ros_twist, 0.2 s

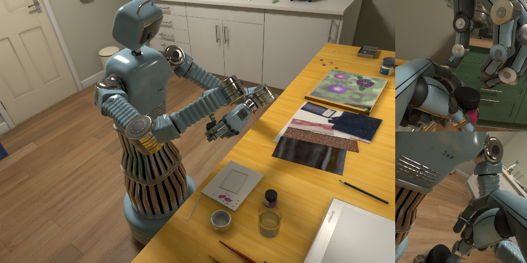R 437 1 203, 0 0 -100, -83 56 0, 44, tips 16 60 127, 25 120 127, 6 120 127, -11 121 122, -28 124 106. L 439 0 126, -73 -20 -65, -18 98 -10, 38, tips 16 -61 128, 26 -115 128, 7 -116 127, -9 -65 58, -22 -62 51. Camera 977 -716 819, -52 60 -61, 80 59 -10

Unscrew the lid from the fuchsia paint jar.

right_twist: {linear: {x: 0.005, y: -0.010, z: -0.092}, angular: {x: -0.04, y: -0.02, z: 0.00}}
right_gripper: {position: 0.044}
right_thumb: {thumb_x: 0.000, thumb_y: 0.000, thumb_z: 0.000}
right_index: {index_x: 0.000, index_y: 0.000, index_z: 0.000}
right_middle: {middle_x: 0.000, middle_y: 0.000, middle_z: 0.000}
right_ring: {ring_x: 0.000, ring_y: 0.000, ring_z: 0.000}
right_little: {little_x: 0.000, little_y: 0.000, little_z: 0.000}
left_twist: {linear: {x: 0.005, y: 0.003, z: -0.001}, angular: {x: -0.06, y: 0.01, z: -0.05}}
left_gripper: {position: 0.023}
left_thumb: {thumb_x: 0.000, thumb_y: 0.000, thumb_z: 0.000}
left_index: {index_x: 0.000, index_y: 0.000, index_z: 0.000}
left_middle: {middle_x: 0.000, middle_y: 0.000, middle_z: 0.000}
left_ring: {ring_x: 0.000, ring_y: 0.000, ring_z: 0.000}
left_little: {little_x: 0.000, little_y: 0.000, little_z: 0.000}
